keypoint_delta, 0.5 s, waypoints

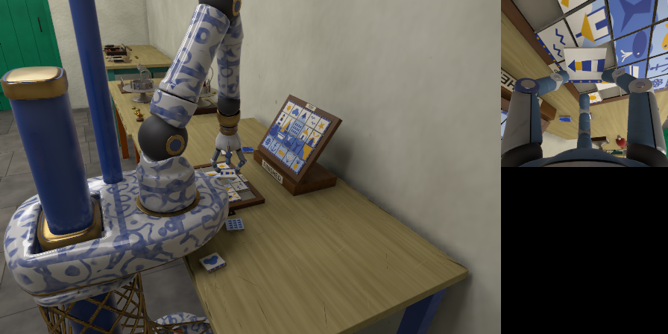R -57 547 1039, -1 98 19, -90 -9 43, 47, tips 0 -35 147, 32 19 147, -19 11 143. Base. Camera 626, 2 47 88, 100 -4 0

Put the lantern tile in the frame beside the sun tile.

R438515575464494546483489501t500509498i491487497m500500500
